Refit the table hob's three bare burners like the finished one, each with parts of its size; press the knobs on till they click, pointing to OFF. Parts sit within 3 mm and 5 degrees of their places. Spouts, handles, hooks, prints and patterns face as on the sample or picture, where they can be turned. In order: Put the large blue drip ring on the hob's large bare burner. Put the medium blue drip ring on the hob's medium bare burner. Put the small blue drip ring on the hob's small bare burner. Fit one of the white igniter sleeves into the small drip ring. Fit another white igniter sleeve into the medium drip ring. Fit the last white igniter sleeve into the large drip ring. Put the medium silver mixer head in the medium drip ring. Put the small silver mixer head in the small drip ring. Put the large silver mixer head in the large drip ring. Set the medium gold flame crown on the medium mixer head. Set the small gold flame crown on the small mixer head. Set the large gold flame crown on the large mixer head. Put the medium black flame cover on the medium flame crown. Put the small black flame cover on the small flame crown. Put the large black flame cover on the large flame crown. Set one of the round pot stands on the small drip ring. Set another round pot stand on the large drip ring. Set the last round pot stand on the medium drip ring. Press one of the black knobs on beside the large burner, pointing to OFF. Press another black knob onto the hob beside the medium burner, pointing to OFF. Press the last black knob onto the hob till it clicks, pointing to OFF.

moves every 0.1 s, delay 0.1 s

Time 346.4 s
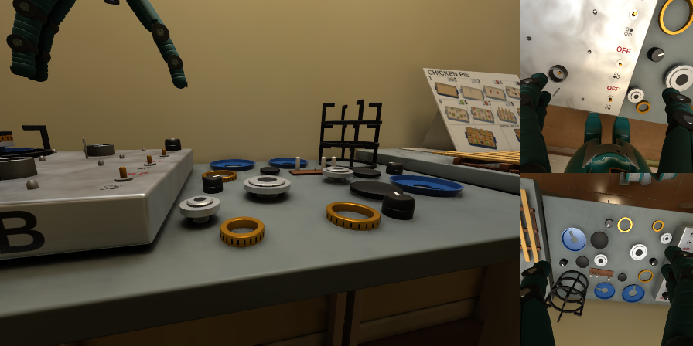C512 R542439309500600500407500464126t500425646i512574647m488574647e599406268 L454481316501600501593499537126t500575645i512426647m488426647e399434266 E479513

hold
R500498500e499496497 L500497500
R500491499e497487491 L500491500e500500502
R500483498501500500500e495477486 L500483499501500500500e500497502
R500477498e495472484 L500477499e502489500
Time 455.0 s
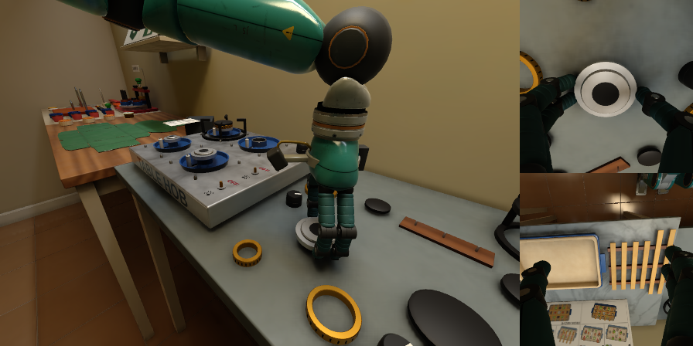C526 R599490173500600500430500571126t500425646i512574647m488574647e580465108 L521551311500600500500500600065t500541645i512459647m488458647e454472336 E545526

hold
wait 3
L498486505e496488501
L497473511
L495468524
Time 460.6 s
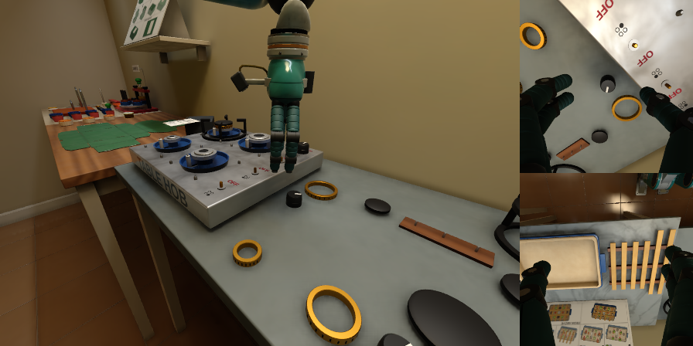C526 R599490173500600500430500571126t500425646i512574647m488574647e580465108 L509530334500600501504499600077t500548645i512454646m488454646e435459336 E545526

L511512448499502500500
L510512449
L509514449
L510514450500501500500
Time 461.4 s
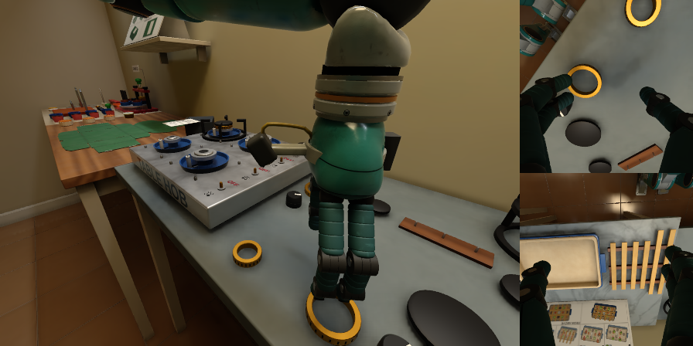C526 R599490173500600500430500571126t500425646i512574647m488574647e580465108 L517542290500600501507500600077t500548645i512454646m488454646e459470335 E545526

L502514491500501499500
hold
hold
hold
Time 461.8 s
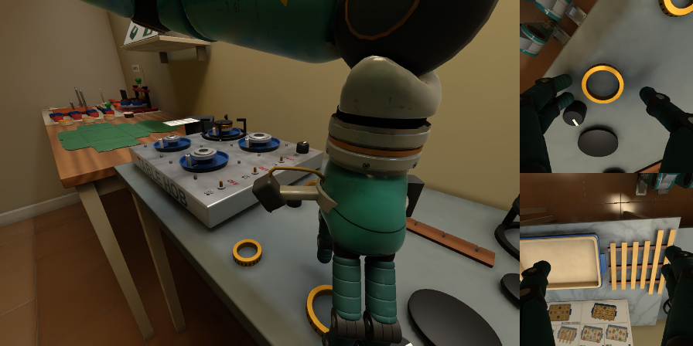C526 R599490173500600501430500571126t500425646i512574647m488574647e580465108 L518548285500600500509500600077t500548645i512454646m488454646e464473334 E545526

L502507499t500495500i500505500m500505500
L503514498
L501514498i500505500m500505500
L500509499t500498500i500502500m500502500
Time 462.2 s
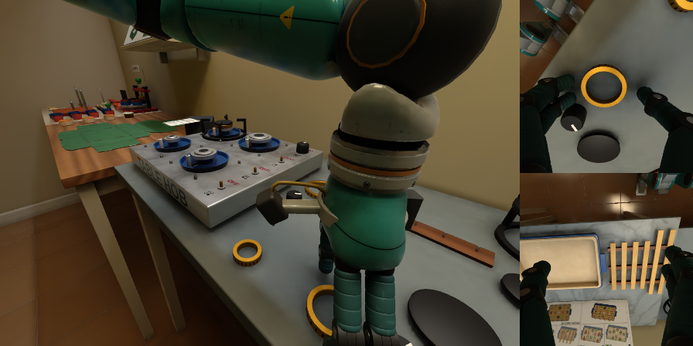C526 R599490173500600500430500571126t500425646i512574647m488574647e580465108 L519552285500600500508500600069t500544645i512457646m488457646e465475333 E545526

L500504500t500494500i500505500m500505500
Lt500499500i500501500m500501500
Lt500495500i500504500m500505500
Lt500501500i500499500m500499500
Lt500496500i500504500m500504500
Lt500489500i500512500m500512500
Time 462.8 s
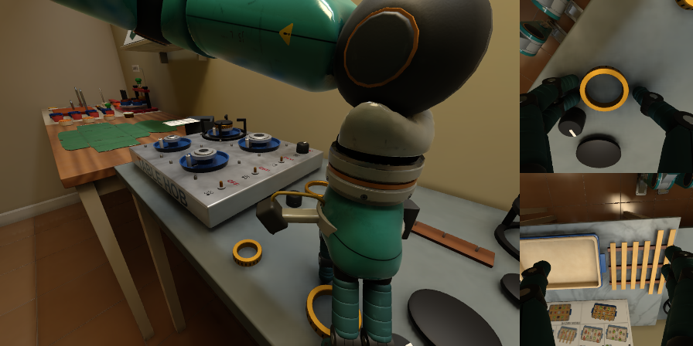C526 R599490173500600500430500571126t500425646i512574647m488574647e580465108 L519553284500600500509500600061t500539646i512461646m488461646e465477333 E545526

L499501500t500488500
Lt500500499i500499500m500499500
Lt500498499i500500499m500500499
Lt500494498i500503499m500503499
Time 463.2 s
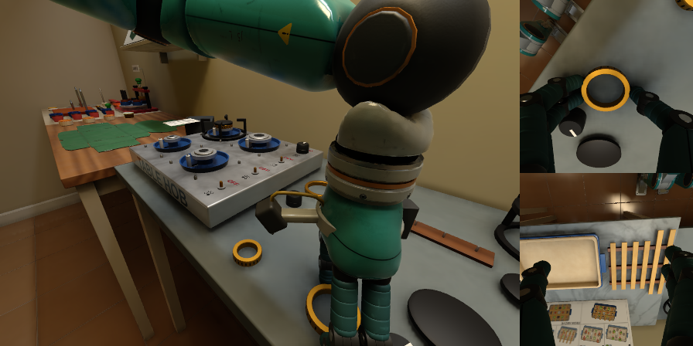C526 R599490173500600500430500571126t500425646i512574647m488574647e580465108 L519553284501600500508500600053t500536646i512466647m488465647e465477333 E545526

Lt500492498i500505499m500505499
Lt500491498i500507499m500507499
hold
Lt500492499i500507499m500508499
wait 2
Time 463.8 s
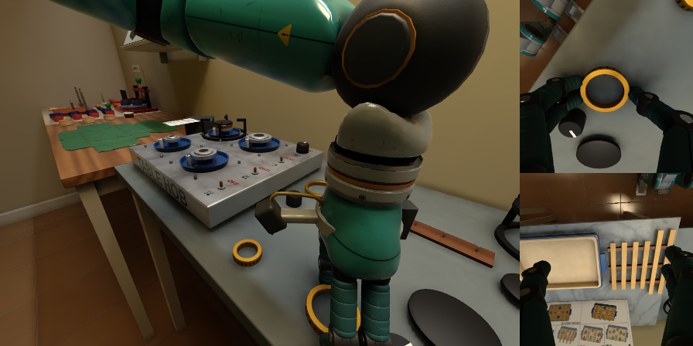C526 R599490173500600500430500571126t500425646i512574647m488574647e580465108 L519553284500600500508500600051t500534645i512466646m488466646e465477333 E545526

L498488503
L494476509
L488472519500500500500
L481474529
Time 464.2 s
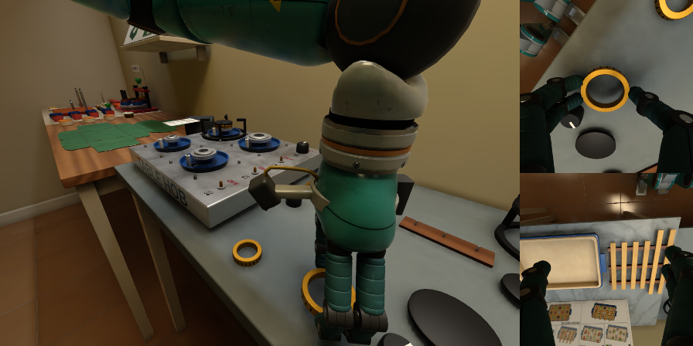C526 R599490173500600500430500571126t500425646i512574647m488574647e580465108 L517547287500600500509500600051t500534645i512466646m488466646e462474334 E545526

L476477537
L473480540e452475503
L472482540e452476499
L472483541e453479495
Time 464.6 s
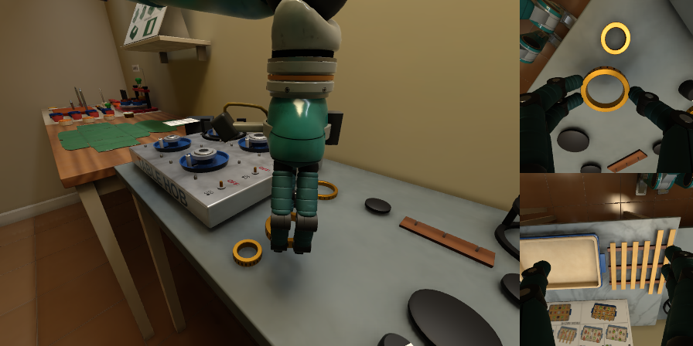C526 R599490173500600500430500571126t500425646i512574647m488574647e580465108 L506537303500600500508500600051t500534645i512466646m488466646e444464337 E545526

L472484541
L472485541
L472486542
L472488543
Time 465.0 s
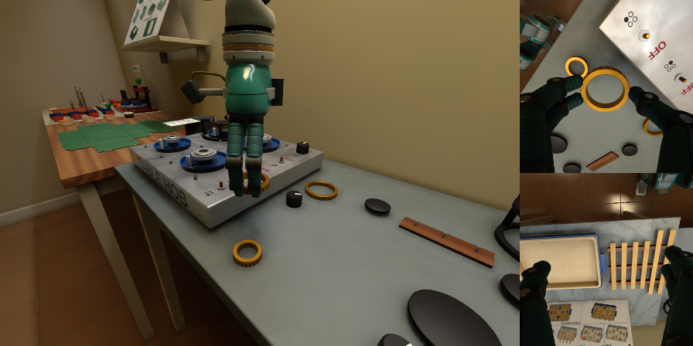C526 R599490173500600500430500571126t500425646i512574647m488574647e580465108 L494531321500600500509500600051t500534645i512466646m488466646e424456334 E545526

L471490542
L471492542
L471494543
L471496543
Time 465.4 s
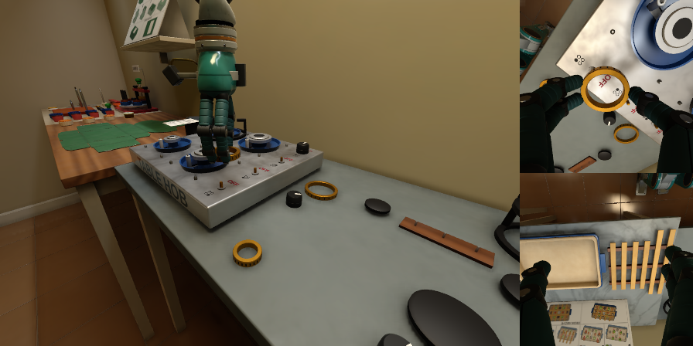C526 R599490173500600501430500571126t500425646i512574647m488574647e580465108 L481526340500600500509500600051t500534645i512466646m488466646e410451328 E545526

L472500542
L474504538500500500500
L480511528
L488516517
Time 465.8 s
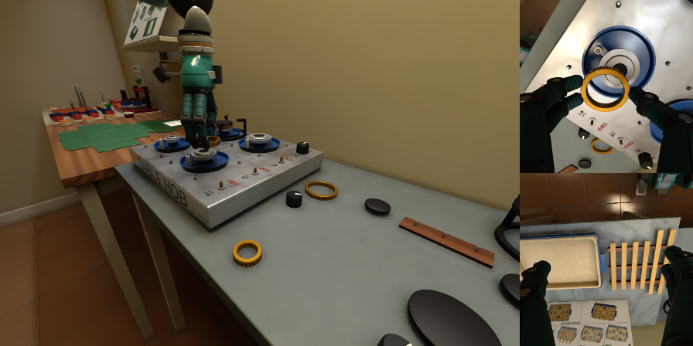C526 R599490173500600500430500571126t500425646i512574647m488574647e580465108 L469527357500600500508500600051t500534645i512466646m488466646e405450325 E545526

L495512507
L499504502
hold
hold
L499500500
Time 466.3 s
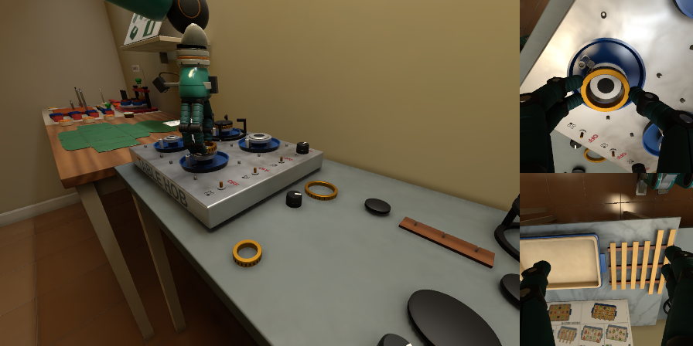C526 R599490173500600500430500571126t500425646i512574647m488574647e580465108 L467531360500600500509500600051t500534645i512466646m488466646e404451325 E545526

L499501501
L499503501
L500504501
L500504500
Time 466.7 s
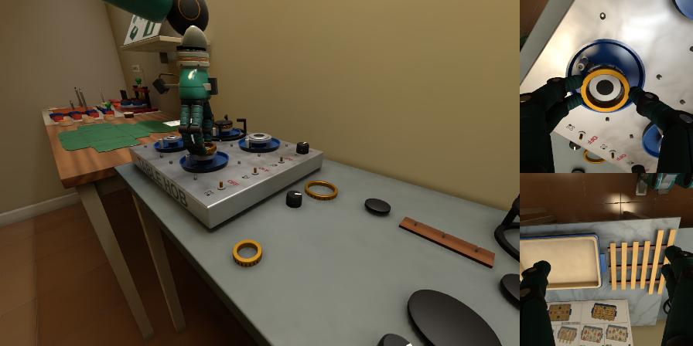C526 R599490173500600500430500571126t500425646i512574647m488574647e580465108 L467532360500600500509500600051t500534645i512466646m488466646e404451325 E545526

L500503500
L500502500
hold
hold
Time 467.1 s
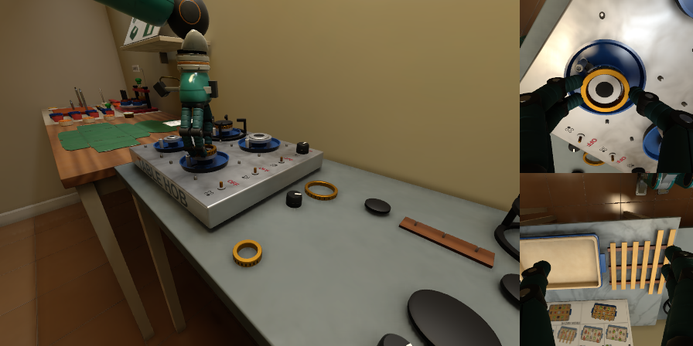C526 R599490173500600500430500571126t500425646i512574647m488574647e580465108 L467533360500600500509500600051t500534645i512466646m488466646e405452325 E545526

Lt500493499i500505500m500505500
L500499500t500498500i500502500m500502500
Lt500501500i500499500m500499500
L500498500t500502500i500498500m500498500
L500495500t500503500i500497500m500497500
L500491499t500504500i500496500m500496500
L503484493t500504500m500497500
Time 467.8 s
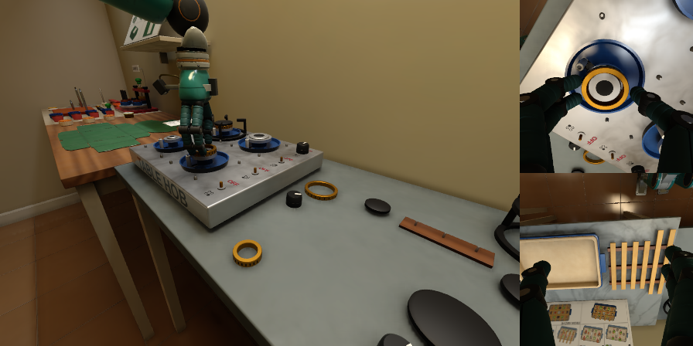C526 R599490173500600500430500571126t500425646i512574647m488574647e580465108 L467532360500600500509500600056t500537645i512464646m488463646e405452325 E545526

L508479485500499501500
L515482472500498501500e501491499
L520490460500498500500t500501500i500499500
L523499453
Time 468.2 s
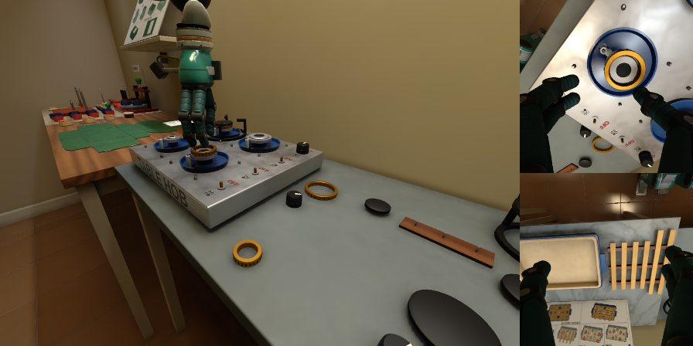C526 R599490173500600500430500571126t500425646i512574647m488574647e580465108 L471524351500600501507499600061t500540645i512461646m488461646e404449324 E545526

L524507451499498500500
L524511452
L524514452500498500500
L523517453500498500500
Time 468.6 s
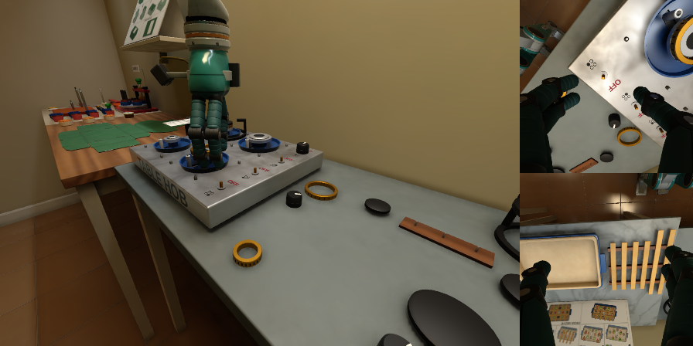C526 R599490173500600500430500571126t500425646i512574647m488574647e580465108 L482528330500600500504500600062t500540645i512461646m488461646e409450327 E545526

L522521455499498500500e531514514
L520528459499498500500
L518532464
L513532474500498499500
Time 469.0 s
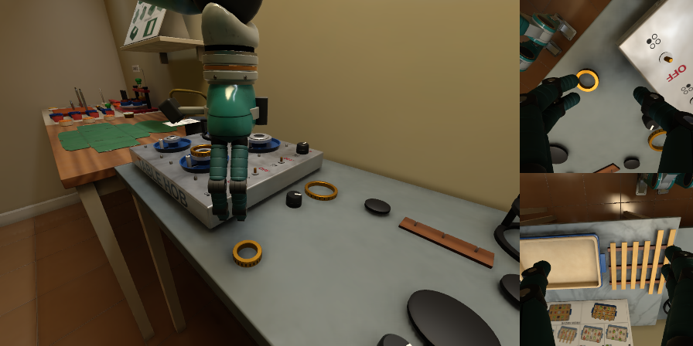C526 R599490173500600500430500571126t500425646i512574647m488574647e580465108 L491538311499600500502500600062t500540645i512461646m488461646e422457333 E545526

L507528485
L502517494500499500500
hold
hold
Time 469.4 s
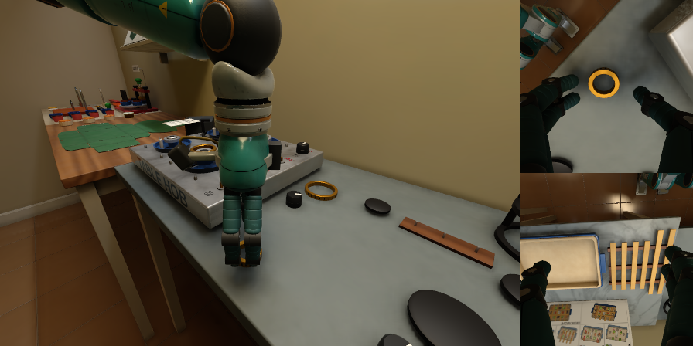C526 R599490173500600500430500571126t500425646i512574647m488574647e580465108 L494548306500600500500500600062t500540645i512461646m488461646e430466335 E545526

hold
L500508500t500495500i500505500m500505500
L501515499
L501515499t500495500i500505500m500505500
L500509500i500502500m500502500
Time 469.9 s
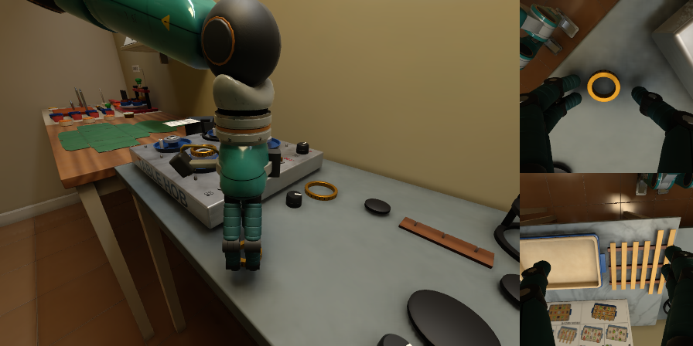C526 R599490173500600500430500571126t500425646i512574647m488574647e580465108 L494551305500600500500500600056t500537645i512464646m488464646e431468336 E545526

L500504501t500494499i500505499m500505499
L500501500t500498500i500502500m500501500
Lt500501500i500501500
Lt500502501i500499501
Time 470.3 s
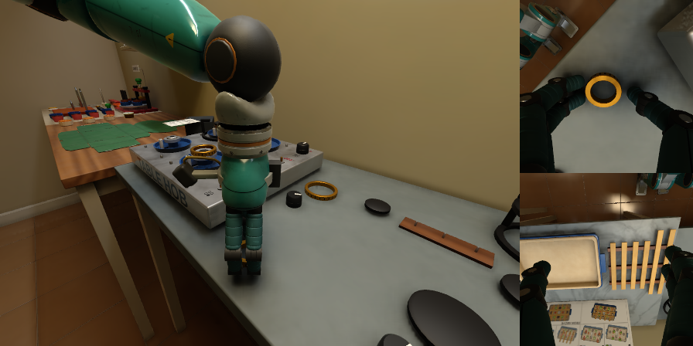C526 R599490173500600500430500571126t500425646i512574647m488574647e580465108 L494554305500600500500500600047t500532645i512468646m488468646e431469336 E545526

Lt500496500i500504500m500504500
Lt500488500i500512500m500512500
L500501500t500488500i500512500
Lt500496500i500503500m500504500
L500501501t500498498i500500499m500500499
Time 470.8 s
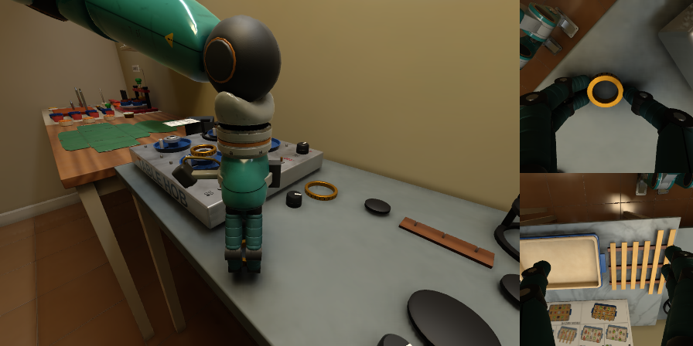C526 R599490173500600500430500571126t500425646i512574647m488574647e580465108 L494553305500600500500500600037t500527646i512474647m488473647e431469336 E545526

Lt500494497i500502498m500503498
Lt500492497i500505498m500505498
Lt500493498
Lt500493498i500506499m500507499
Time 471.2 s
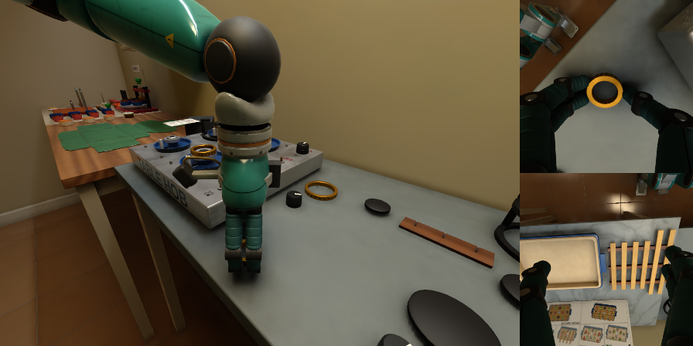C526 R599490173500600500430500571126t500425646i512574647m488574647e580465108 L494554306500600500500500600036t500526645i512473646m488473646e431470336 E545526

hold
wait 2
L499486502
L496471506e489478498
L490462515500499500500e479469495
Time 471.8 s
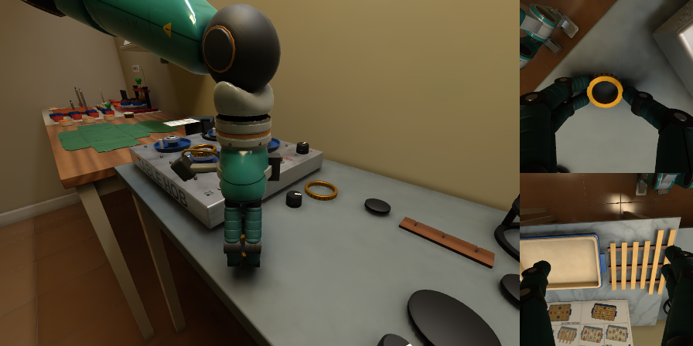C526 R599490173500600500430500571126t500425646i512574647m488574647e580465108 L494549306500600500500500600036t500526645i512474646m488473646e430468335 E545526

L484460524
L480463530499499500500
L477468535499499500500
L474475539
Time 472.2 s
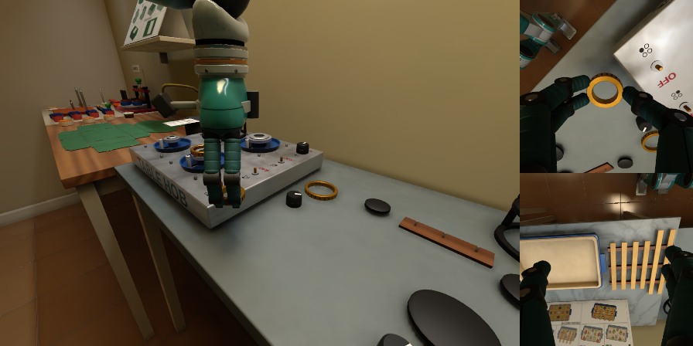C526 R599490173500600500430500571126t500425646i512574647m488574647e580465108 L486533317500600500498500600036t500526645i512474646m488473646e418455332 E545526

L473480541500498501500
L472483542
L471486543500499500500
L471489544500499500500
